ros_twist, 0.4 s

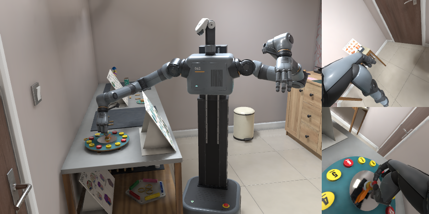R 440 -580 64, 0 -1 -100, 96 27 0, 1, tips 16 33 107, 25 56 109, 6 45 64, -14 43 57. L 476 374 391, 0 0 -100, -100 0 0, 96, tips 17 13 122, 29 -106 123, 6 -107 125, -18 -107 121. Base. Camera 1896 229 736, -91 -28 -30, -28 96 -5

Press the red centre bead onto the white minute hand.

right_twist: {linear: {x: -0.002, y: -0.001, z: -0.017}, angular: {x: 0.00, y: 0.00, z: 0.00}}
right_gripper: {position: 0.000}
right_thumb: {thumb_x: 0.004, thumb_y: 0.006, thumb_z: -0.006}
right_index: {index_x: 0.000, index_y: -0.006, index_z: -0.008}
right_middle: {middle_x: 0.000, middle_y: 0.000, middle_z: 0.000}
right_ring: {ring_x: 0.000, ring_y: 0.000, ring_z: 0.000}
left_twist: {linear: {x: 0.000, y: 0.000, z: 0.000}, angular: {x: 0.00, y: 0.00, z: 0.00}}
left_gripper: {position: 0.096}
left_thumb: {thumb_x: 0.000, thumb_y: 0.000, thumb_z: 0.000}
left_index: {index_x: 0.000, index_y: 0.000, index_z: 0.000}
left_middle: {middle_x: 0.000, middle_y: 0.000, middle_z: 0.000}
left_ring: {ring_x: 0.000, ring_y: 0.000, ring_z: 0.000}
cmd_vel: {linear: {x: 0.000, y: 0.000}, angular: {z: 0.000}}
